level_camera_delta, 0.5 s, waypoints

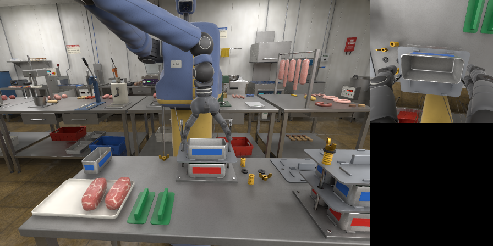R 82 301 714, 5 100 -1, -100 5 7, 152, tips 0 -94 175, 15 93 177, -15 93 177. Base. Camera 485, -1 31 95, 100 2 0

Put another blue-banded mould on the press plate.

R500487501500500499500t500493495i500507495m500508495 B500500500
